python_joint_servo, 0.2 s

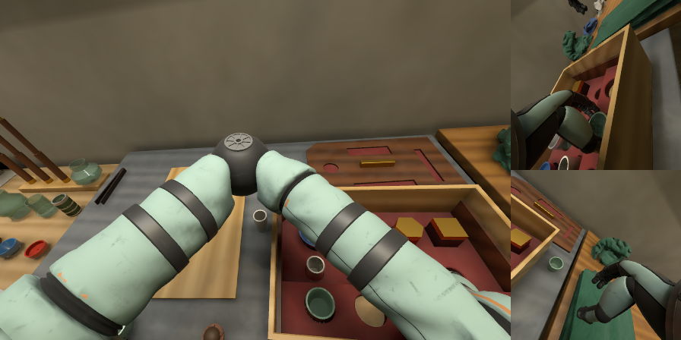R joints 43 102 -13 119 103 -77 64, 520 -362 172, 0 -1 -100, 100 0 0, 46, tips 13 10 104, 18 69 105, 3 69 105. L joints 106 17 -79 114 88 -116 136, 400 -124 62, 2 4 -100, -94 35 0, 52, tips 13 -6 105, 18 -70 105, 3 -71 105. Torso joints 121. Base. Head 25 28. Camera 234 37 466, 62 38 -68, 41 -90 -13
right.servo_j([0.747, 1.787, -0.231, 2.080, 1.797, -1.340, 1.120])
right.gripper.move(0.046)
right.move_thumb(0.013, 0.010, 0.104)
right.move_index(0.018, 0.069, 0.105)
right.move_middle(0.003, 0.069, 0.105)
left.servo_j([1.849, 0.298, -1.372, 1.996, 1.539, -2.025, 2.381])
left.gripper.move(0.052)
left.move_thumb(0.013, -0.006, 0.105)
left.move_index(0.018, -0.070, 0.105)
left.move_middle(0.003, -0.071, 0.105)
torso.move(0.121)
base.move(0.000, 0.000, 0.000)
head.move(0.445, 0.486)

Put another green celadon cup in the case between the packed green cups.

left.servo_j([1.852, 0.299, -1.370, 1.995, 1.542, -2.024, 2.379])
left.gripper.move(0.053)
left.move_thumb(0.012, -0.006, 0.105)
left.move_index(0.018, -0.072, 0.105)
left.move_middle(0.003, -0.073, 0.105)
